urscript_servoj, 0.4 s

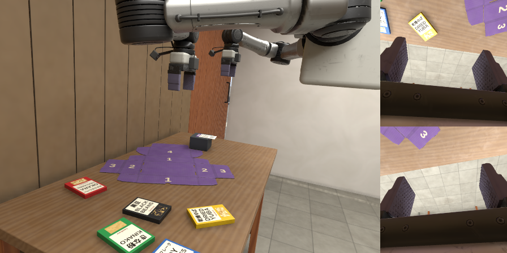R joints 83 69 -75 125 93 -98 56, 405 -322 445, 0 0 -100, 0 -100 0, 94. L joints 79 33 -81 117 84 -97 83, 435 99 386, 0 0 -100, 0 -100 0, 94. Torso joints 503. Base. Camera 74 815 424, 40 -89 -21, -90 -42 8
servoj([1.4534, 1.2024, -1.3110, 2.1838, 1.6220, -1.7181, 0.9796]) # right
rq_move(0) # right
servoj([1.3859, 0.5828, -1.4136, 2.0427, 1.4575, -1.6886, 1.4412]) # left
rq_move(0) # left
set_torso([0.503])
set_base([0.000, 0.000, 0.0000])

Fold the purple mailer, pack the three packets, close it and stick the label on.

servoj([1.4532, 1.2052, -1.3108, 2.1865, 1.6236, -1.7186, 0.9798]) # right
servoj([1.3852, 0.5819, -1.4137, 2.0452, 1.4585, -1.6889, 1.4445]) # left
set_base([0.057, 0.001, -0.1508])
